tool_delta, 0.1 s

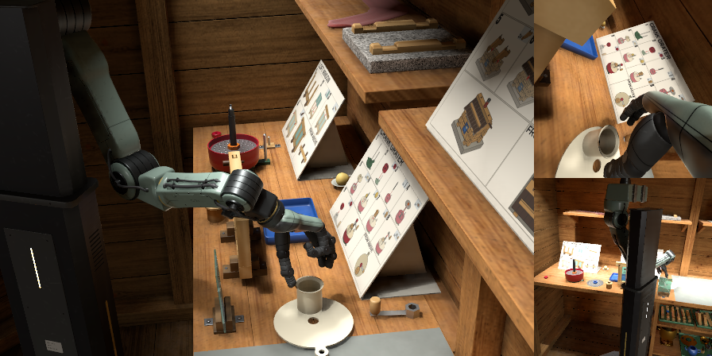R 55 844 1238, 23 94 -26, 75 0 66, 84, tips 20 4 149, 30 107 150, 8 108 150, -13 48 79. Base. Camera 954, -2 44 90, 100 4 0

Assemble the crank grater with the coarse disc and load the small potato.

R502501504500500500499t500501500i500499500m500498500 B500500500
